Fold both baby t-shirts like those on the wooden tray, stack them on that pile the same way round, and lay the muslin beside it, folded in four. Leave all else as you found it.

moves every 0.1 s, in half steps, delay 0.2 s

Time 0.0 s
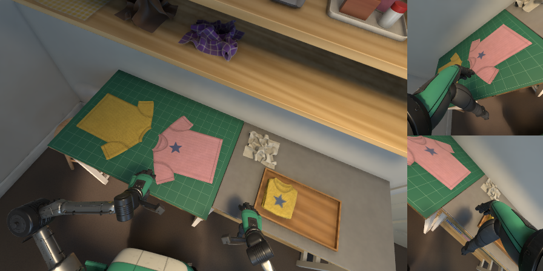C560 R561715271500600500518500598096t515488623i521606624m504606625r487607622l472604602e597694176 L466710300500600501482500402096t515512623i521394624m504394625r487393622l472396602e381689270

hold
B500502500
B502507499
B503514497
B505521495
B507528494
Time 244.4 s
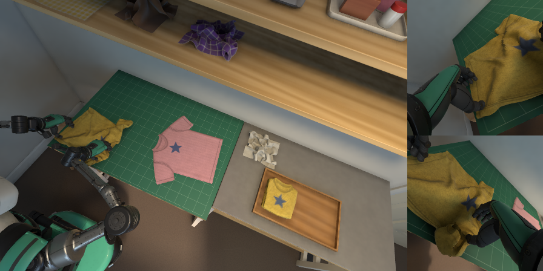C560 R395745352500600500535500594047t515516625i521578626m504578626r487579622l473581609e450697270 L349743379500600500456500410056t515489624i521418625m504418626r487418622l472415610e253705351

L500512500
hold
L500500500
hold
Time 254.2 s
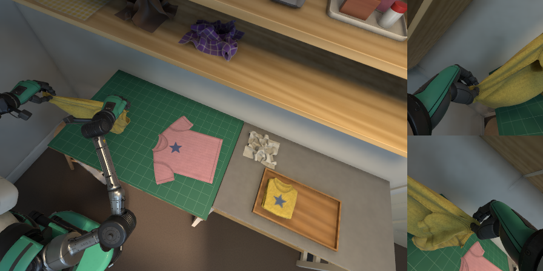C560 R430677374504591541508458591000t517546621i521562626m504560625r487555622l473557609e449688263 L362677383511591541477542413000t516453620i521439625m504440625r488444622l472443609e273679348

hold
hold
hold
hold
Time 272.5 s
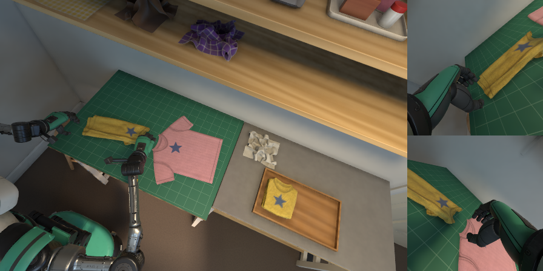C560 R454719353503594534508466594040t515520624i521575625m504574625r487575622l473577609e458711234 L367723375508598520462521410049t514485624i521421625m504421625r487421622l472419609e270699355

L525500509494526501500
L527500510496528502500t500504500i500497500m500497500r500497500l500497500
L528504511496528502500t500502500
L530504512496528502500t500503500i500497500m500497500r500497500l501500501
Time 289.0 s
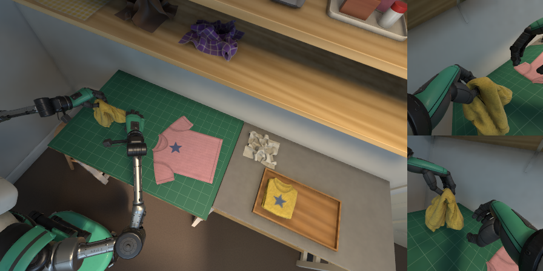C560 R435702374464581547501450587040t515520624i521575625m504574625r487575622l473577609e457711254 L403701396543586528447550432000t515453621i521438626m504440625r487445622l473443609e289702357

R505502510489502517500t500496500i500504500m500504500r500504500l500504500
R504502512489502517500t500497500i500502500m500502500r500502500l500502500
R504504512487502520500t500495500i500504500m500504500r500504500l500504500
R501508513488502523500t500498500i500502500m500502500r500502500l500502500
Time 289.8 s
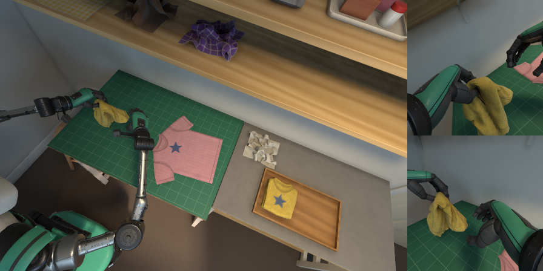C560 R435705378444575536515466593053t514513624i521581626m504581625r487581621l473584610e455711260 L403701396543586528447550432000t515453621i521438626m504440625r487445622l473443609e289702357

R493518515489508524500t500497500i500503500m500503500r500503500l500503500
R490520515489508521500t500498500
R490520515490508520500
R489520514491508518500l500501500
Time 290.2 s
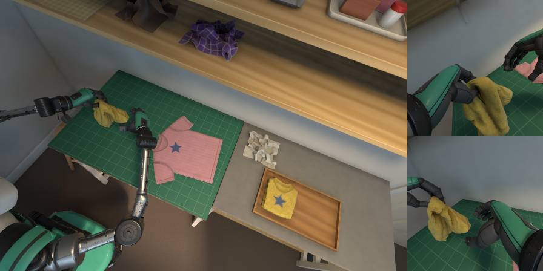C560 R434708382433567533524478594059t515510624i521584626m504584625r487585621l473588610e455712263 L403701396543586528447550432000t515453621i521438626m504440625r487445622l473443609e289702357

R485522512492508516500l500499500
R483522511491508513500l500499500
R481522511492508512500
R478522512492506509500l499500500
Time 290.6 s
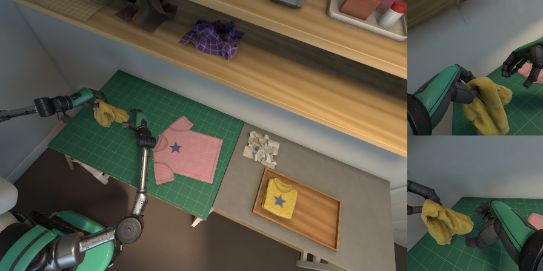C560 R431713385427560533532488594061t515509624i521585626m504585625r487585621l473586610e454714265 L403701396543586528447550432000t515453621i521438626m504440625r487445622l473443609e289702357

R472522513493506507500l499500500
R467522514494504506500l499504499
R464524515495504504500
R467524514497504505500e497496508
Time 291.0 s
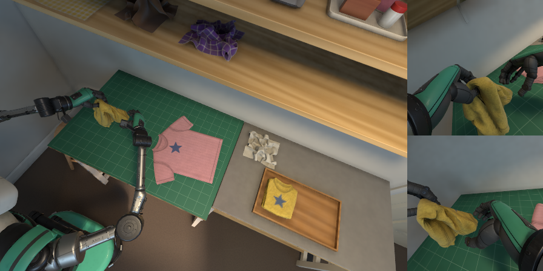C560 R426717387425557533537495593061t515509624i521585626m504585625r487585621l473582611e454715266 L403701396543586528447550432000t515453621i521438626m504440625r487445622l473443609e289702357

R471520512497504505500l500501499
R475516510496502502500l500501499
R484510506l500500499
Rl500500499
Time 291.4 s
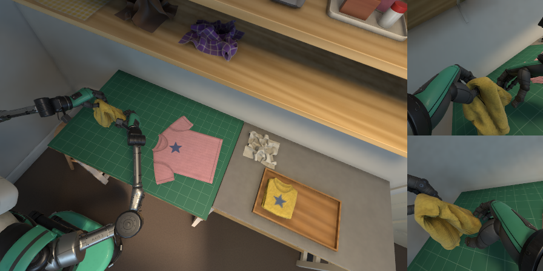C560 R419722391424556533539499592061t515509624i521585626m504585625r487585621l474585610e453714268 L403701396543586528447550432000t515453621i521438626m504440625r487445622l473443609e289702357

Rl499505498
Rl498506498
hold
hold
Rl500500499
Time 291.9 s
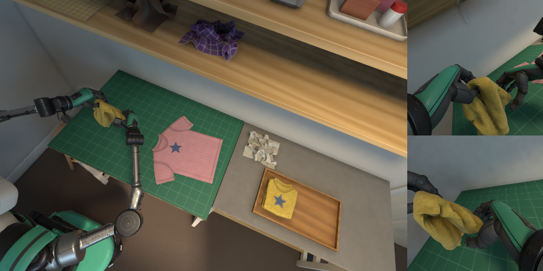C560 R418723391424556532539500592061t515509624i521585626m504585625r487585621l474583611e452714269 L403701396543586528447550432000t515453621i521438626m504440625r487445622l473443609e289702357

Rt500503500i500498500m500497500r500497500l499504499
Rt500504500m500499500r500494500l499499499
Rt501513500i500494500m500497500l499499498
Rt500503500i500499500m500499500r500498500l499502499
Rt500509499i500495499m500496499r500496500l499498498
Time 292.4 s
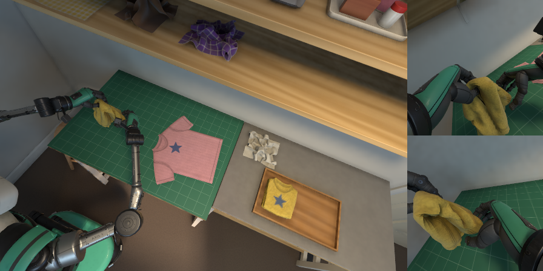C560 R418723391424556532539500592057t515511624i521583626m504583625r487581621l473583611e452714269 L403701396543586528447550432000t515453621i521438626m504440625r487445622l473443609e289702357

Rt499498500i500498500m500498500r500499500l499503499
R500498500t500502500m500499500r500496500l500496499
Rt500509499i500495500m500497500r500496500l500495500
Rt501513498i500493499
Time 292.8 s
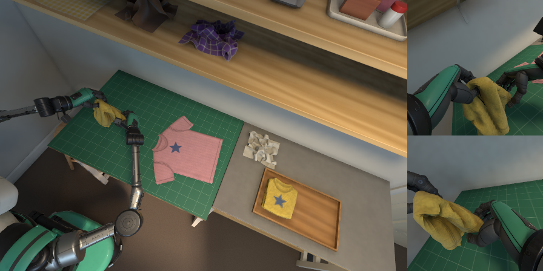C560 R418723391424556533539500592047t515518624i521579625m504580625r487578621l472583609e452714269 L403701396543586528447550432000t515453621i521438626m504440625r487445622l473443609e289702357

Rt501513498i500493499m500495500r500497500l500496500
Rt501515496i500491498m500493499r500496500l500495500
Rt501512497i500492499m500493499r500496500l500495500
R499500502t501513496i499491499m500493499r500495500l500495500
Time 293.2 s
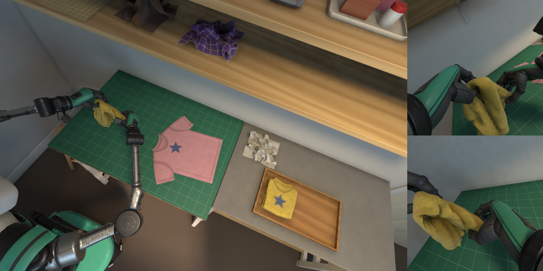C560 R418723391424556532539500592028t516530622i521572624m504576625r487574622l473576609e452714269 L403701396543586528447550432000t515453621i521438626m504440625r487445622l473443609e289702357

Rt500509497i499493499m500494499r500495500l500495500
Rt500508498i500493499m500495500r500495500l500496500
Rt500506499i500494499m500495500r500496500l500495500
R500498500t500507498i500493498r500497500
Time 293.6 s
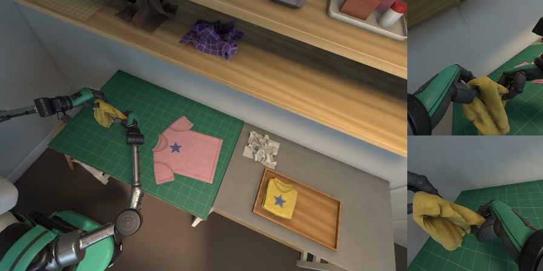C560 R418723392424556532539500592006t517544619i520562623m504568624r487568622l473570609e452714270 L403701396543586528447550432000t515453621i521438626m504440625r487445622l473443609e289702357

Rt500508497i500492498m500496499r500496500l500496500
R500498500t501509497i500491498m500496499r500496500l500497500
Rm500496499l500497500
Rt500509496i499490497m500496499r500498500
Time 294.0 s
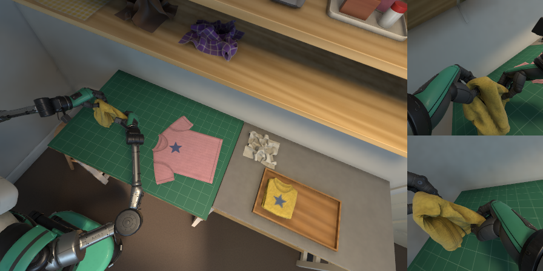C560 R418723392424556532539500592002t517546619i521562624m504564624r487563622l473565609e452714270 L403701396543586528447550432000t515453621i521438626m504440625r487445622l473443609e289702357

Rt500511495i499489496m501495499r500498500l500497500
Rr500498500
Ri500488496
Rm500496499r500499500
hold
Rr500499500
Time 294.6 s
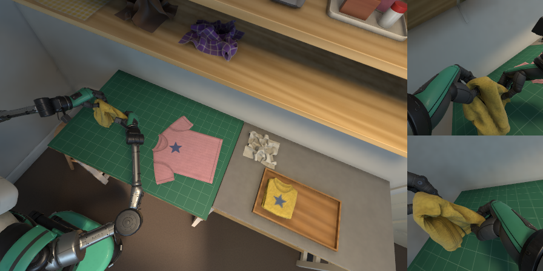C560 R418723392424556532539500592001t517546620i521562625m504562624r487559622l473561609e452714270 L403701396543586528447550432000t515453621i521438626m504440625r487445622l473443609e289702357

Rt500512495l500499500
hold
Rm500496498
Ri499487496m500495498
hold
R501496498r500499500
R509486497502498494500t501513495l500499500 L498498499
R519472496505494489500 L498496499499500497500
R523460494505492484500t501513494i500486495 L497494498498500496500
R525452495506492483500m500494498r500499500 L496494499498502496500
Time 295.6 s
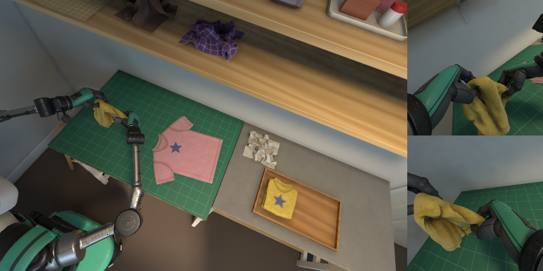C560 R419721391425558532538498592001t517546621i520562625m504561624r487557622l473559609e452714270 L403701396544586528447550432000t515453621i521438626m504440625r487445622l473443609e289702357

R526446493507492478500 L494492501498502496500
R523442494508492477500 L494494501498502496500
R518438495509492475500l500499500 L496494499496500495500
R512436496509494472500t500513494 L494492498496500495500
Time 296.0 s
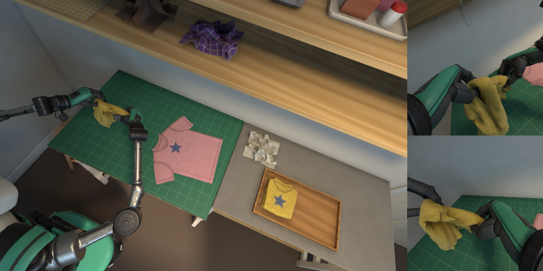C560 R425712390432566531532489594000t517546621i521562625m504561624r487556622l473559609e452711271 L402700396546585526447550431000t515453621i521438626m504440625r487445622l473443609e288702357

R505434496510494470500e491460506 L494492498496502495500
R498432496510496470500 L496492499496502495500
R493432496510498470500 L496492499496502495500
R491436496510500470500 L494494501496502495500
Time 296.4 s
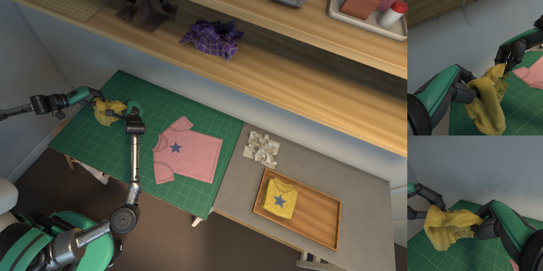C560 R428699389445577533524477594000t517546621i521562625m504561624r487556621l473558609e450704273 L401699395550584523449550430000t515453621i521438626m504440625r487445622l473443609e286703357

R487438498510500470500 L494494501
R485440497509502472500 L496492499498500496500
R483446496509502475500 L494492498498500496500
R481450497508502477500 L496494499498500496500
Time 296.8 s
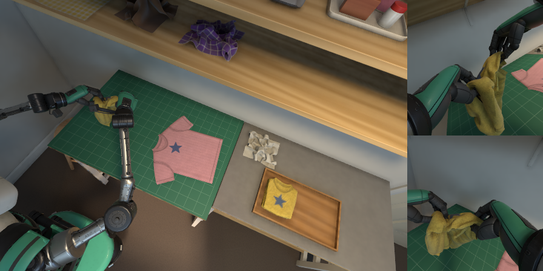C560 R426686389462585538517466593000t518546621i521562625m504560624r487556621l473558609e448697274 L400697396552583521449550430000t515453621i521438626m504440625r487445622l473443609e285703357

R481458500506504480500e486466503 L497496501498502496500
R481464500505504484500 L497498501
R489476498505502489500 L497500501498500499500t502488494i499514495m500505497r500498500l500498500
R498486496 L498500499t501503501i499507498m500501499r500495500l500495500
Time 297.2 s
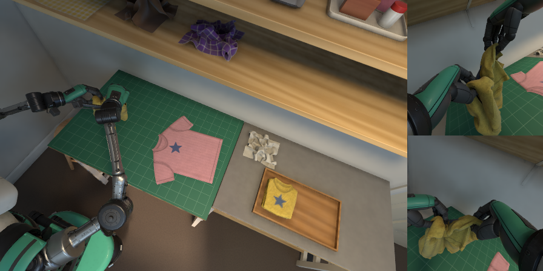C560 R423677389477588543513459590000t518546621i521562625m504560624r487556621l473558609e445690275 L400696395555581519450550429000t515453621i522438626m504440625r487445622l473443609e284704357

Lt500517503i499497499m500495500r500491500l500492500
R502492497503500499500 Lt500515504i499501500m500498501r500495500l500495500
R501492496 Lt499519503i500493501m500493501r500492500l500492500
R499494494501500498500 Lt499507501i500497501m500498501r500497500l500497500
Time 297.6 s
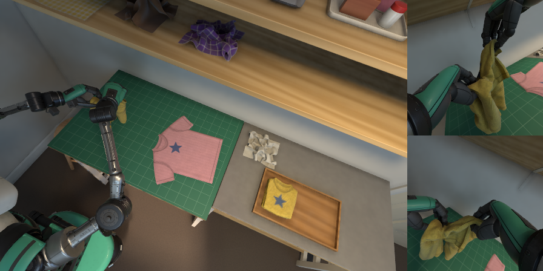C560 R422674389481588544512457590000t518546621i521562625m504560624r487556621l473558609e444688275 L400696396555581519451550429009t516462623i521439625m504438625r487439622l473437609e284704357

R501494496501500498500 Lt500507500i500493500m500493500r500492500l500492500
R499494497502500497500 Lt500499500i500500499m500500499r500499500l500499500
R499492497 Lt500504500i500495500m500495500r500495500l500495500
R501492496 Lt500501500i500499500m500499500r500499500l500499500
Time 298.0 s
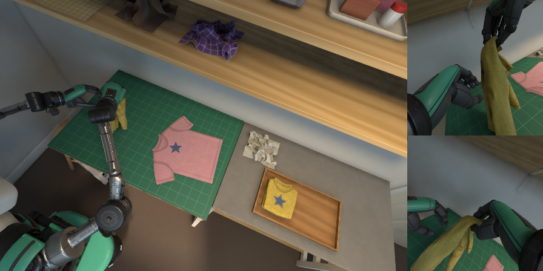C560 R422673388482587546512456589000t518546621i521562625m504560624r487556622l473558609e444688274 L400696396555581519451550429027t515474625i521433626m504433626r487432622l473430609e284704357

R501492496501500498500 Lt500506499i500493500m500493500r500494500l500493500
R499494497 Lt500508500i500492500m500492500r500492500l500492500
R499494497502500497500 Lt500507500
L498498499
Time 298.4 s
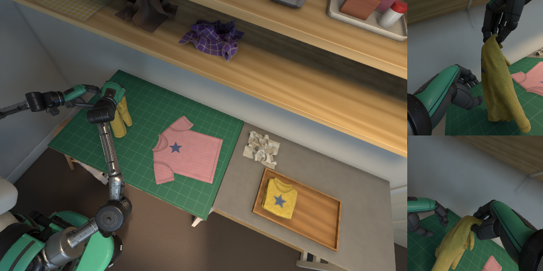C560 R422672387483587546511455589000t518546621i521562625m504560624r487556622l473558609e444688274 L400696396555581519450550429035t515478624i521428625m504428625r487428622l473425609e284704357

R501494498 L486492496496502499500
R501492498501500498500 L471484493492502497500
R499488497502500497500 L461480491488502497500
R498486499502500497500 L456480491485504497500
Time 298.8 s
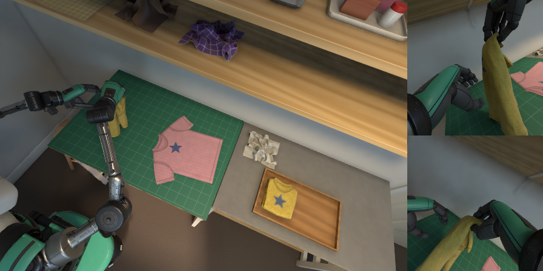C560 R423671387484587547511454588000t518546621i521562625m504560624r487556622l473558609e444687274 L398695395555582517450549428046t515483625i521423626m504423625r487422622l473420609e283704357

R501484498502500497500 L456484495483504496500
R501484498503500495500 L456488498482504495500e466500497
R499482497503500495500 L459494504478504493500e471502498
R499482497503500495500 L465498510477504492500
